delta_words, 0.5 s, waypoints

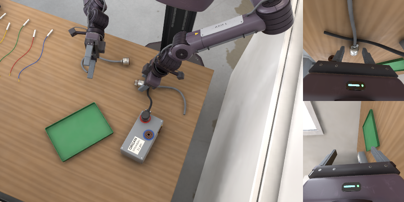R -180 913 575, -10 16 -98, -5 99 16, 110. L 22 1024 591, -42 91 8, -22 -1 -98, 56. Camera 1053, 5 90 44, 100 -5 0

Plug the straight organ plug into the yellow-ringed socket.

L left 4 down 12 tipaway 0 close 40
